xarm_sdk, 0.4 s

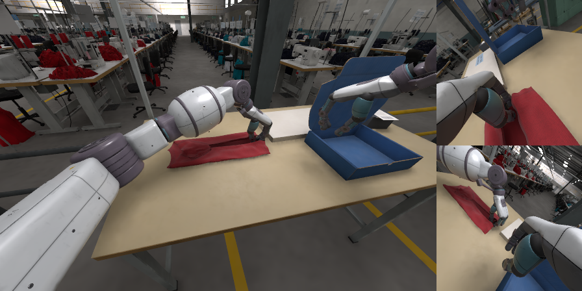R 581 -466 176, 1 0 -100, 94 34 1, 21, tips 21 37 153, 29 79 155, 6 79 154. L 753 -298 21, 0 3 -100, -1 100 3, 6, tips 22 -44 153, 29 -73 155, 6 -69 155. Base. Camera 258 -17 431, 76 -15 -63, -20 -98 0
right.set_servo_cartesian([581.4, -465.6, 175.7, 179.6, 0.2, 109.8])
right.set_gripper_position(154)
right.move_thumb(21.2, 37.0, 153.2)
right.move_index(29.4, 78.9, 154.7)
right.move_middle(5.9, 79.0, 154.5)
left.set_servo_cartesian([753.5, -298.3, 20.9, 178.6, 0.0, -179.5])
left.set_gripper_position(41)
left.move_thumb(21.9, -44.5, 152.9)
left.move_index(29.5, -72.8, 154.8)
left.move_middle(6.1, -68.5, 154.8)
base.move(0.0, 0.0, 0.0)

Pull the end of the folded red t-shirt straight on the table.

right.set_servo_cartesian([582.0, -465.5, 175.4, 179.6, 0.2, 109.8])
right.set_gripper_position(155)
right.move_thumb(21.2, 36.6, 153.6)
right.move_middle(5.7, 78.9, 154.7)
left.set_servo_cartesian([753.6, -291.7, 17.2, 178.2, -0.1, -179.5])
left.set_gripper_position(4)
left.move_thumb(21.2, -50.2, 153.2)
left.move_index(29.5, -63.4, 154.2)
left.move_middle(6.0, -59.9, 154.0)
base.move(-0.1, 0.1, 0.0)
